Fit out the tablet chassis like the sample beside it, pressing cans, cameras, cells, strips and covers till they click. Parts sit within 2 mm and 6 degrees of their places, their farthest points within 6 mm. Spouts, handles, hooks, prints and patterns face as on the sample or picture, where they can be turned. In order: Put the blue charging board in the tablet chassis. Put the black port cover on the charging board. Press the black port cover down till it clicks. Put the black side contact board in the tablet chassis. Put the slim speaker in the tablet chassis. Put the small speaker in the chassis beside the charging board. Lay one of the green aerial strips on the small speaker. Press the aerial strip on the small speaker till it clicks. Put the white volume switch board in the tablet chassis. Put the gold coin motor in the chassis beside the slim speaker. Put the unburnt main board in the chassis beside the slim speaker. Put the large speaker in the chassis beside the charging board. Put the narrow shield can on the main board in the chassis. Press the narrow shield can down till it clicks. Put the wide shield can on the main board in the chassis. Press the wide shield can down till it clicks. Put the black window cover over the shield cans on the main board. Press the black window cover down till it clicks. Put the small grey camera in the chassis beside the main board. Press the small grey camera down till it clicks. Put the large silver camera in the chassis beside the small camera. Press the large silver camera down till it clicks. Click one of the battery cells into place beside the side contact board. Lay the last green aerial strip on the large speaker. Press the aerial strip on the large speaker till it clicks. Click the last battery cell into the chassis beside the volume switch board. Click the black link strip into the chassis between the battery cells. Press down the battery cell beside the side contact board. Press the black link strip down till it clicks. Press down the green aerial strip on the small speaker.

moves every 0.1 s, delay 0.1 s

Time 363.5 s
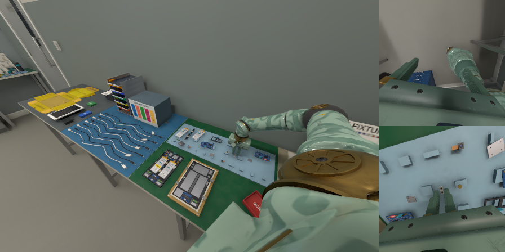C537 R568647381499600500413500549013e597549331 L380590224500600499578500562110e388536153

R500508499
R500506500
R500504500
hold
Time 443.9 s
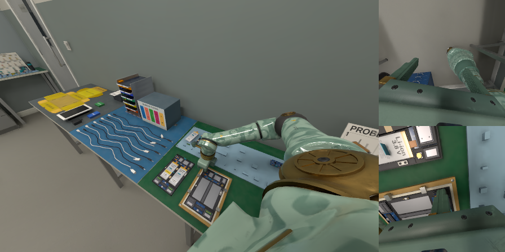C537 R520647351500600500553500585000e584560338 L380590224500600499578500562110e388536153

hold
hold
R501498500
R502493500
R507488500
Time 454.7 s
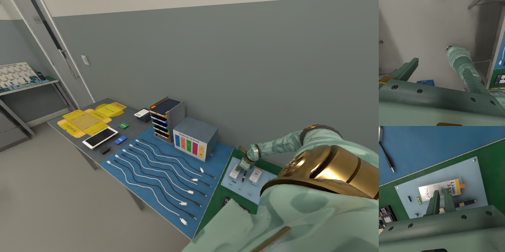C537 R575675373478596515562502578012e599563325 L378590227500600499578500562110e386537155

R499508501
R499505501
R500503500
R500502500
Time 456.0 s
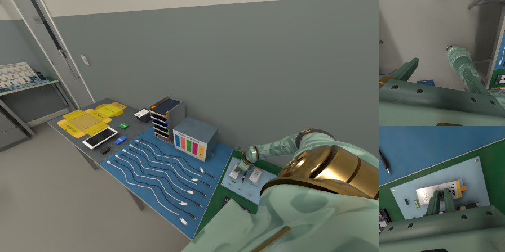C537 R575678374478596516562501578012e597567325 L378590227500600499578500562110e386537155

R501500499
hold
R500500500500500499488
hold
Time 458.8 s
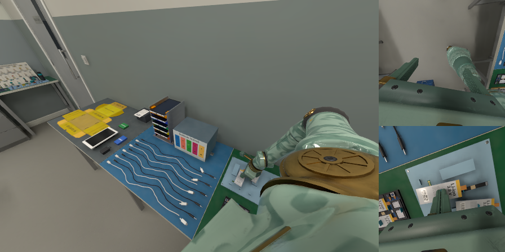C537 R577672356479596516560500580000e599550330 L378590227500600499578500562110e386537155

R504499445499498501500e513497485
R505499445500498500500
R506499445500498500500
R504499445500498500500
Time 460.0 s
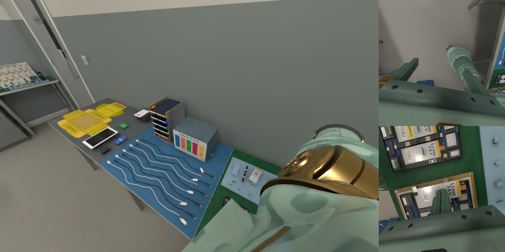C537 R584672291477596514554500584000e604560321 L378590227500600499578500562110e386537156

R501510488
hold
R500501499
hold
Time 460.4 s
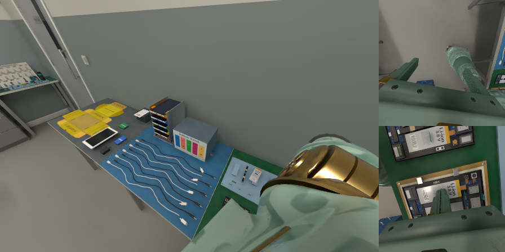C537 R585676282477596514553501585000e603566319 L378590227500600499578500562110e386537155

hold
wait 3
R501502500
R502504500
R501505499500500499500
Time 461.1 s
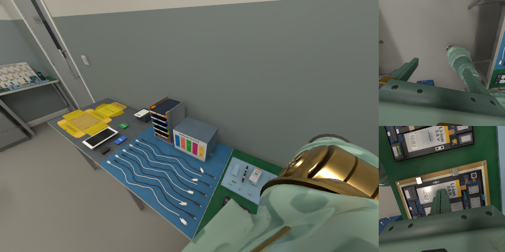C537 R585677283477596513553501585000e603566319 L378590227500600499578500562110e386537155

R501505499
R500506500
R500508500
R500512500
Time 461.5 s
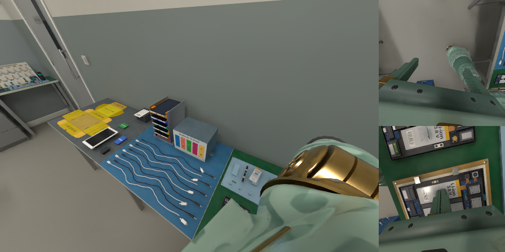C537 R585679282478597514553500585000e602568318 L378590227500600499578500562110e386537155

R500517500500500500500
R500520500
hold
R503501501500500500500
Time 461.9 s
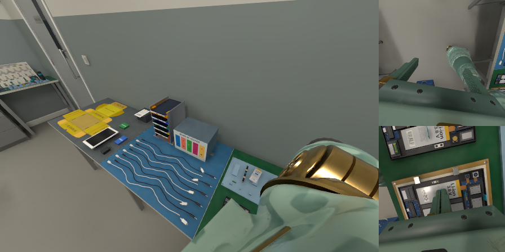C537 R586679283477596515553499585001e603569318 L378591227501600499578500562110e387537156

hold
hold
hold
hold
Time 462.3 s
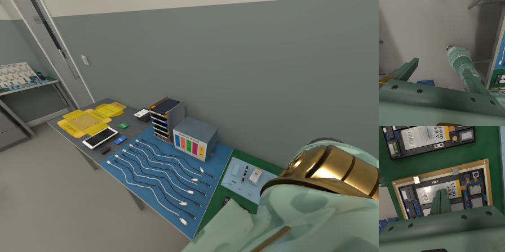C537 R585679282477596515553500585000e602569317 L378590227500600499578500562110e386537155

R501501500499500499512
R501501500498500498500
R500499500
R499494501499501499500
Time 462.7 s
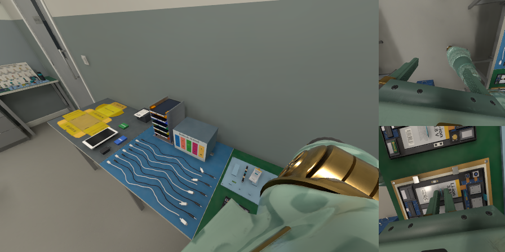C537 R586679282478597514553500585012e602569318 L378590227500600499578500562110e385537155

R498488506500504499500
R497484513499508499518
R494487525498515498500
R492494536498522497500
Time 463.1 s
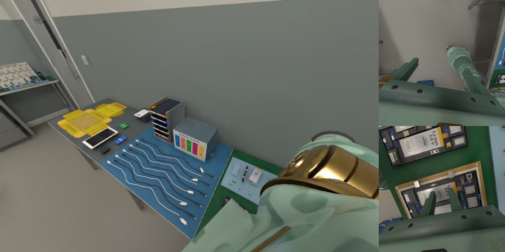C537 R585674286481597514560500580030e604564319 L378590227500600499578500562110e386537156

R490499545497527497500
R488500549497530497500
R488501550496530497500
R488501550496531497500
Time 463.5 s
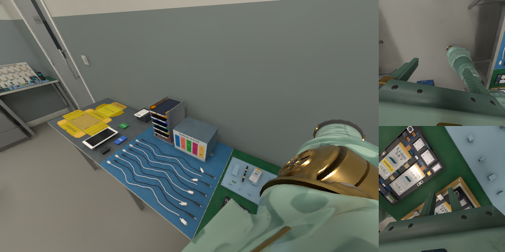C537 R580674305491598515586500551030e604556322 L378590227500600499578500562110e386537155

R489500551496531498500
R489500550495531498500
R488500550495531499500
R488501550495532500500
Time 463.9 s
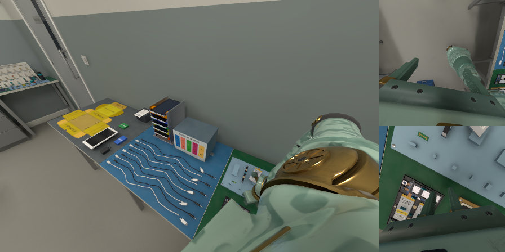C537 R575674326499599510600500509030e602552325 L378590227500600499578500562110e386537155

R488501549495531500500
R488500548495531501500
R489502543496528501500e484505513
R491506535497523501500
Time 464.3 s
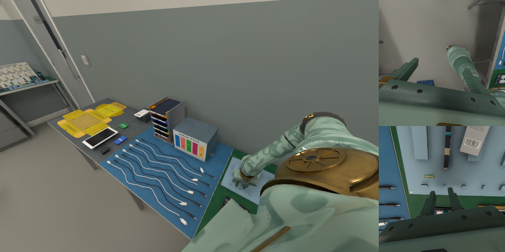C537 R569674346500600503594501465030e598554329 L378590227500600499578500562110e386537155

R494513523498515501500
R497517513499509501500
R499512505
hold
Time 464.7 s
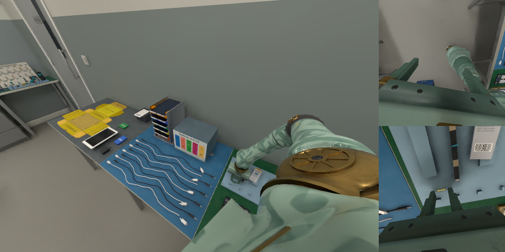C537 R567679355499600500585501447030e591559333 L378590227500600499578500562110e386537155

R501500500
hold
hold
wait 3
R500503499
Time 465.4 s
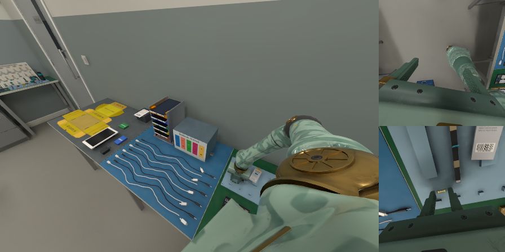C537 R567680356499600501585501447030e590560334 L378590227500600499578500562110e386537155

R499506499
R499507499
R500506500
R500504500
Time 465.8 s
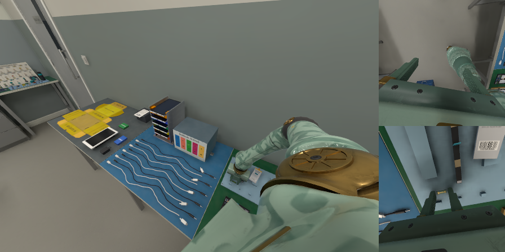C537 R567682355499600501585501447030e589561334 L378590227500600499578500562110e386537155

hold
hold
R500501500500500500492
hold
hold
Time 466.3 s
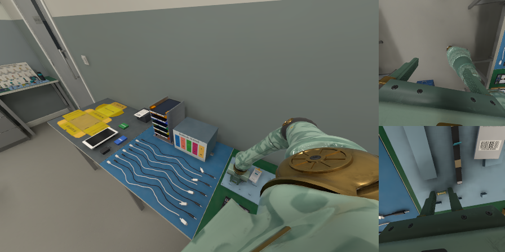C537 R567683355499600501585501447030e589562334 L378590227500600499578500562110e386537155

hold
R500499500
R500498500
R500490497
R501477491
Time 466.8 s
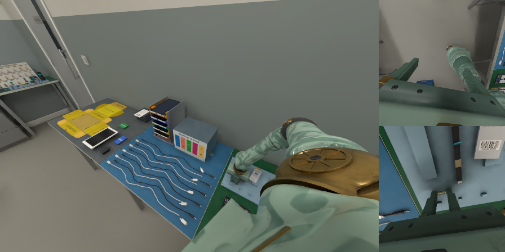C537 R567682355499600501585501447024e589562334 L378590227500600499578500562110e386537155

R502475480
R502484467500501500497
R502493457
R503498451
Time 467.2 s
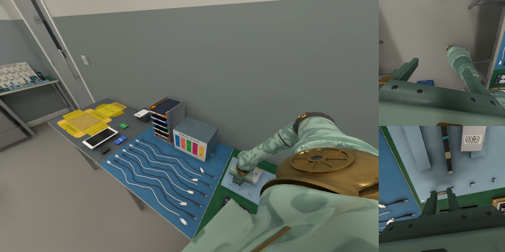C537 R567674348500600501585501447025e596555331 L378590227500600499578500562110e386537155

R503500447 L500500500
R503500447
R503499446
R503500448
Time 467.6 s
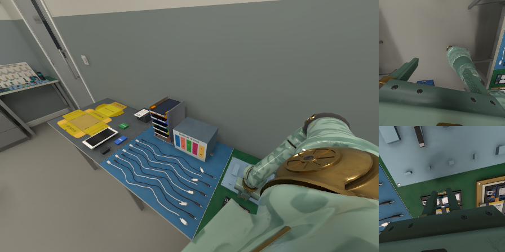C537 R569674326500600501585500447024e600554328 L378590227500600499578500562110e386537155

R502500448
R502500447
R503499446
R503500446
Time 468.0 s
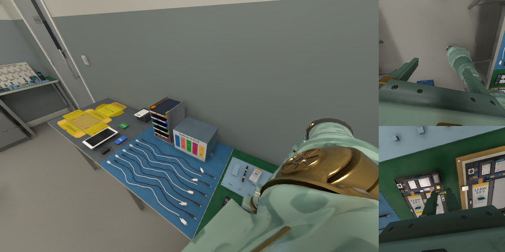C537 R570674305500600500585500447024e601557325 L378590227500600499578500562110e386537155

R503500447
R502500447499500501500
R502500451e496524489
R502502457500500500500
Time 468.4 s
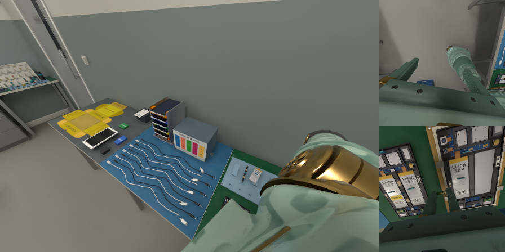C537 R572674282500600500585500447024e601566321 L378590227500600499578500562110e386537155

R502504468
R502507479
R501507490
R500504496
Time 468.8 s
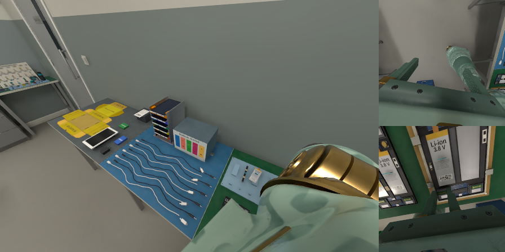C537 R572676269500600500585500447024e600575316 L378590227500600499578500562110e386537155

hold
hold
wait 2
R501500501
hold
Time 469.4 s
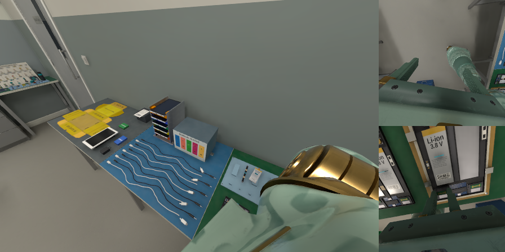C537 R572677267500600500585500447024e599576316 L378590227500600499578500562110e386537155

hold
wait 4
R500504500
R500507500
R500507500
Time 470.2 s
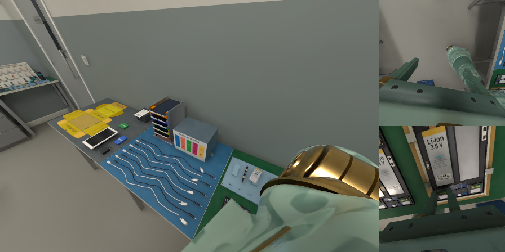C537 R573678268500600500585500447024e599576316 L378590227500600499578500562110e386537155

R500505500500500501504
R500503500
hold
hold
